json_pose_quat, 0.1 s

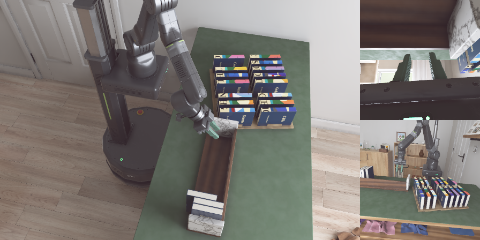R 497 -356 168, 64 2 -77, -9 99 -5, 33. Base. Camera 531 -1148 1281, -14 59 -80, 97 23 0
{"arm": {"position": [0.497, -0.356, 0.168], "rotation": [0.340, -0.051, 0.939, -0.008], "gripper": 0.033}, "base": [0.000, 0.000, 0.000]}

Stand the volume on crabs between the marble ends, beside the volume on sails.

{"arm": {"position": [0.518, -0.305, 0.171], "rotation": [0.298, -0.057, 0.953, -0.010]}}
